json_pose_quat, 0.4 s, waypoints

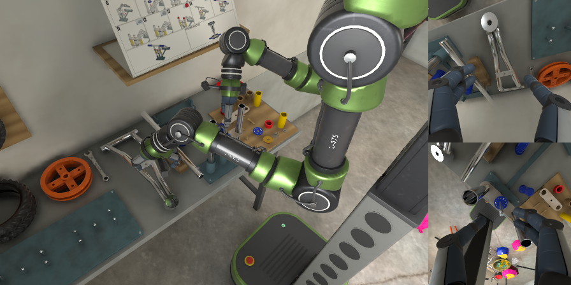R 394 124 258, 1 0 -100, 69 -72 1, 47, tips 0 -32 145, 12 31 147, -12 32 147. L 436 382 192, 27 -7 -96, 44 90 6, 84, tips 0 51 145, 12 -50 147, -12 -50 147. Base. Camera -62 656 960, 44 -46 -77, -69 -72 4
{"right": {"position": [0.394, 0.124, 0.258], "rotation": [0.000, 0.928, 0.372, 0.006], "gripper": 0.047, "thumb": [0.000, -0.032, 0.145], "index": [0.012, 0.031, 0.147], "middle": [-0.012, 0.032, 0.147]}, "left": {"position": [0.436, 0.382, 0.192], "rotation": [0.141, 0.227, 0.963, -0.003], "gripper": 0.084, "thumb": [0.000, 0.051, 0.145], "index": [0.012, -0.050, 0.147], "middle": [-0.012, -0.050, 0.147]}, "base": [0.000, 0.000, 0.000]}

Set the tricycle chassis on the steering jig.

{"right": {"position": [0.383, 0.113, 0.293], "rotation": [0.005, 0.978, 0.207, 0.006], "gripper": 0.048}, "left": {"position": [0.486, 0.376, 0.127], "rotation": [0.267, 0.118, 0.956, -0.002], "gripper": 0.085, "thumb": [0.000, 0.052, 0.145], "index": [0.012, -0.051, 0.147]}}
